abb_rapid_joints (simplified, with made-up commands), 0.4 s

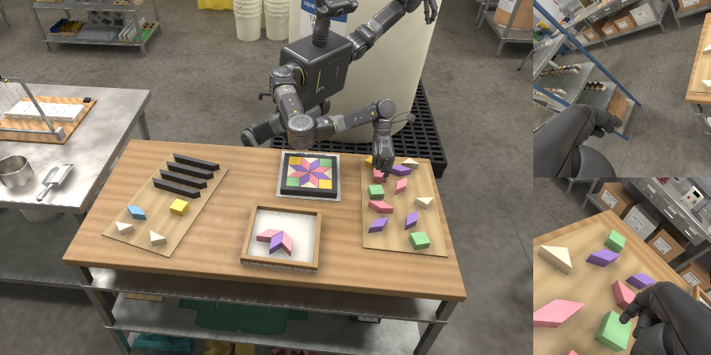R joints 93 35 -82 104 53 -107 101, 534 -182 97, 0 0 -100, 76 -65 0, 28, tips 15 17 124, 15 76 125, 7 43 74, -10 40 66, -21 39 60. L joints 163 62 -86 107 115 -116 51, 266 290 451, 0 0 -100, -100 0 0, 96, tips 15 12 123, 21 -106 124, 4 -106 125, -13 -107 122, -28 -104 102. Torso joints 239. Base. Camera 1071 -1229 1100, -54 48 -69, 67 74 -1
T_ROB_R: MoveAbsJ [92.8,35.3,-82.3,103.6,53.3,-106.8,101.3], v10, fine, tool0;
T_ROB_R: g_MoveTo 28.0;
T_ROB_R: Set_thumb [14.9,16.8,124.1];
T_ROB_R: Set_index [14.8,76.4,125.4];
T_ROB_R: Set_middle [6.5,43.3,74.3];
T_ROB_R: Set_ring [-9.8,40.2,65.9];
T_ROB_R: Set_little [-21.0,38.7,60.0];
T_ROB_L: MoveAbsJ [163.5,61.8,-85.6,106.5,115.3,-115.6,51.1], v10, fine, tool0;
T_ROB_L: g_MoveTo 96.0;
T_ROB_L: Set_thumb [15.0,12.0,123.1];
T_ROB_L: Set_index [21.1,-105.7,124.2];
T_ROB_L: Set_middle [4.0,-106.2,125.3];
T_ROB_L: Set_ring [-12.5,-106.9,121.5];
T_ROB_L: Set_little [-28.1,-104.4,102.2];
Set_torso [239.3];
Set_base [0.0,0.0,0.0];

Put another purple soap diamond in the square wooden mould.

T_ROB_R: MoveAbsJ [93.6,22.4,-85.0,98.1,52.4,-101.9,98.4], v300, fine, tool0;
T_ROB_R: g_MoveTo 28.2;
T_ROB_R: Set_thumb [15.2,17.5,124.1];
T_ROB_R: Set_index [14.9,75.7,125.4];
T_ROB_R: Set_middle [6.6,43.2,73.6];
T_ROB_R: Set_ring [-9.8,40.3,65.8];
T_ROB_R: Set_little [-21.2,39.2,59.7];
